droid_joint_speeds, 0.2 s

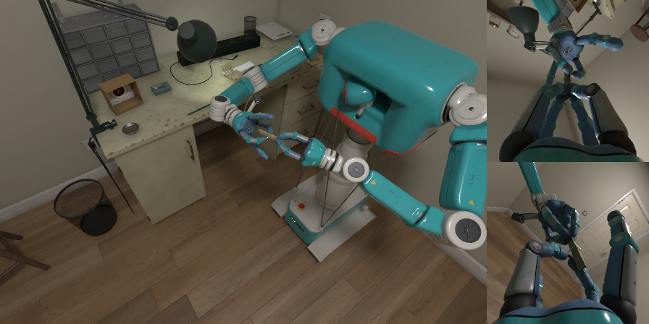R joints 54 30 -31 75 137 -66 11, 514 -29 1001, -18 98 5, 98 17 8, 6, tips 0 -9 111, 76 0 122, 0 10 111, -75 0 122. L joints 47 42 -47 117 10 -14 48, 496 5 1012, 51 -85 12, 10 -8 -99, 4, tips 0 8 123, 5 0 122, 0 -9 123, -5 0 123. Torso joints 359. Camera 881 372 1540, -37 -52 -77, -82 57 1

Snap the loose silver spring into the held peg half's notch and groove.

[-0.05, 0.02, -0.01, 0.14, -0.06, 0.18, 0.05, 1.00, 0.000, 0.000, 0.000, 0.000, 0.000, 0.000, 0.000, 0.000, 0.000, 0.000, 0.000, 0.000, 0.00, 0.00, 0.00, 0.00, 0.00, 0.00, 0.00, 1.00, 0.000, 0.000, 0.000, 0.000, 0.005, 0.000, 0.000, 0.000, 0.000, 0.000, 0.000, 0.000, 0.000]
